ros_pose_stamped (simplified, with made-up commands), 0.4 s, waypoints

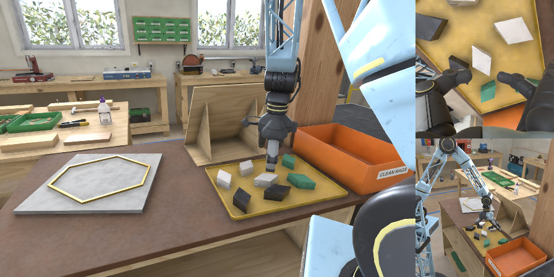R 306 -465 962, 0 0 -100, 23 -97 0, 46, tips 0 -36 158, 30 122 159, 0 33 160, -30 122 159. Base. Camera 197 210 1329, 41 -82 -39, -89 -45 1
pose: {position: {x: 0.3061, y: -0.4647, z: 0.9620}, orientation: {x: -0.993, y: -0.115, z: -0.002, w: 0.001}}
gripper: {position: 0.0457}
thumb: {thumb_x: 0.0000, thumb_y: -0.0357, thumb_z: 0.1576}
index: {index_x: 0.0303, index_y: 0.1225, index_z: 0.1590}
middle: {middle_x: 0.0000, middle_y: 0.0333, middle_z: 0.1598}
ring: {ring_x: -0.0303, ring_y: 0.1225, ring_z: 0.1590}
base: {forward: 0.0000, left: 0.0000, turn_left: 0.000}

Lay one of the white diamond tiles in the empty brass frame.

pose: {position: {x: 0.3087, y: -0.4552, z: 0.9184}, orientation: {x: -0.993, y: -0.115, z: 0.000, w: -0.003}}
gripper: {position: 0.0461}
thumb: {thumb_x: 0.0000, thumb_y: -0.0358, thumb_z: 0.1575}
index: {index_x: 0.0303, index_y: 0.1244, index_z: 0.1571}
middle: {middle_x: 0.0000, middle_y: 0.0324, middle_z: 0.1598}
ring: {ring_x: -0.0303, ring_y: 0.1244, ring_z: 0.1571}
base: {forward: 0.0004, left: 0.0000, turn_left: 0.000}
